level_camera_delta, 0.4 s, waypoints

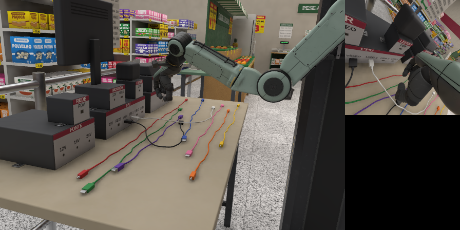R -26 237 1131, 9 99 9, -46 -4 88, 12, tips 22 35 129, 23 78 131, 8 52 89, -14 48 80. Base. Camera 341, 1 25 97, 100 -4 0

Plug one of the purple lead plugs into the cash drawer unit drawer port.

R536505547519459478501t500500500i501500500m500500499r500500500 B500500500
